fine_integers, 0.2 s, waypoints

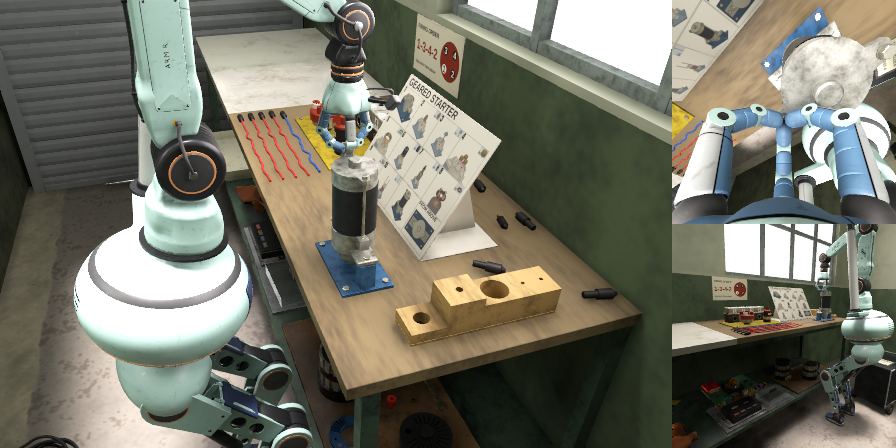R 265 11 1021, 0 0 -100, -94 -35 0, 4, tips 0 -10 133, 9 5 133, -9 5 133. Base. Camera -69 -933 1509, 26 79 -55, 95 -31 0
26494,1118,102141,25826,-17868,-23,429,0,-1014,13252,878,510,13283,-890,485,13288,0,0,0

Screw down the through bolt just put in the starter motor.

26498,1125,102110,25749,-17974,-9,901,0,-1314,13252,1178,710,13283,-1190,685,13288,-1,-26,0
